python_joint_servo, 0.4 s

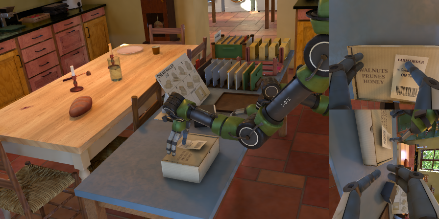R joints -16 -20 132 -1 -91 10, 468 -126 152, 86 13 -49, 50 1 87, 13, tips 0 -16 145, 12 14 146, -12 15 147. L joints -14 31 70 33 -88 97, 665 29 102, 17 8 -98, -10 -99 -9, 93, tips 0 56 146, 12 -54 147, -12 -54 147. Torso joints 625. Base. Camera 43 1287 915, 43 -81 -41, -90 -42 -11
right.servo_j([-0.286, -0.344, 2.298, -0.010, -1.596, 0.174])
right.gripper.move(0.013)
right.move_thumb(0.000, -0.016, 0.145)
right.move_index(0.012, 0.014, 0.146)
right.move_middle(-0.012, 0.015, 0.147)
left.servo_j([-0.246, 0.547, 1.225, 0.576, -1.529, 1.698])
left.gripper.move(0.093)
left.move_thumb(0.000, 0.056, 0.146)
left.move_index(0.012, -0.054, 0.147)
left.move_middle(-0.012, -0.054, 0.147)
torso.move(0.625)
base.move(0.000, 0.000, 0.000)

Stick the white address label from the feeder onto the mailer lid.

right.servo_j([-0.347, -0.219, 2.215, 0.038, -1.706, 0.244])
right.gripper.move(0.019)
right.move_thumb(0.000, -0.019, 0.145)
right.move_index(0.012, 0.017, 0.146)
right.move_middle(-0.012, 0.018, 0.146)
left.servo_j([-0.258, 0.551, 1.205, 0.532, -1.518, 1.705])
left.gripper.move(0.078)
left.move_thumb(0.000, 0.049, 0.147)
